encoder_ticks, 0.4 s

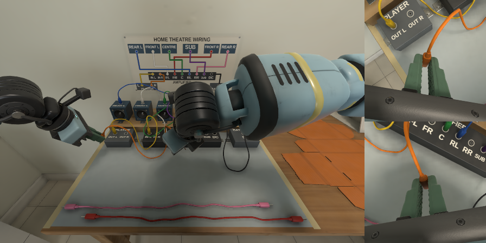R joints 146 17 -102 111 -102 73 57, 518 0 132, 49 10 -87, 58 -78 23, 11. L joints 145 64 -105 117 -94 65 7, 548 277 128, 44 -19 -88, -70 -69 -20, 11. Torso joints 314. Base. Head 0 37. Camera 230 0 429, 80 0 -60, 0 -100 0
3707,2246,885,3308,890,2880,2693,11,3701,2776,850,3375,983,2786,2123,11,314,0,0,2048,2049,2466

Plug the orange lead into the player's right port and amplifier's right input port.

3654,2128,866,3204,703,2839,2919,0,3610,2789,858,3346,869,2597,2254,0,314,0,0,2048,2049,2466
